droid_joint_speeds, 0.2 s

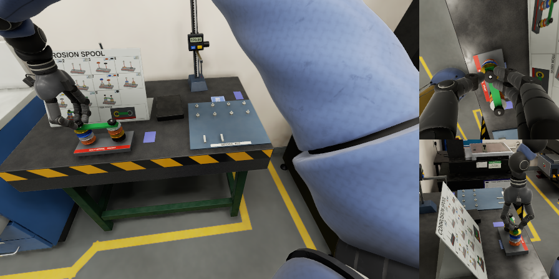R joints 126 -4 -124 84 -56 39 -149, 779 196 129, 0 1 -100, 86 -51 0, 16, tips 0 -20 176, 15 18 178, -15 18 178. Torso joints 511. Base. Camera 133 -32 531, 67 -27 -69, -38 -93 0

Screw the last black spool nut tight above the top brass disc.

[-0.10, 0.03, 0.13, -0.06, -0.22, -0.08, 0.75, 0.99, 0.000, 0.000, 0.000, 0.000, 0.000, 0.000, 0.000, 0.000, 0.000, -0.001, 0.000, 0.000, 0.00]
